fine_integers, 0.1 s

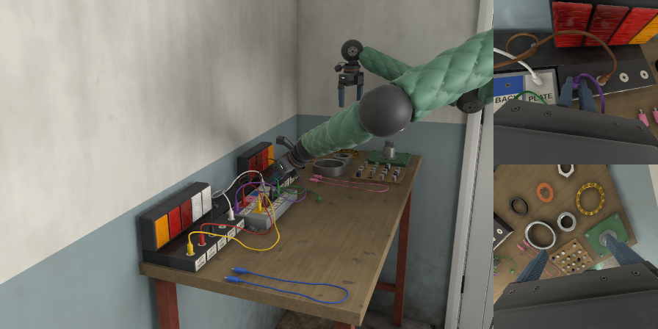R 887 5 256, 0 0 -100, 0 -100 0, 110. L 848 491 55, 72 4 -69, 5 -100 0, 13. Camera -274 1626 604, 71 -64 -30, -67 -74 -3
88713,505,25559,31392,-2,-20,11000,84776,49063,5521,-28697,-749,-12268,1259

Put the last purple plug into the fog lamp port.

88757,517,25522,31386,-5,-44,11000,84753,49043,5338,-28786,-753,-12086,2759
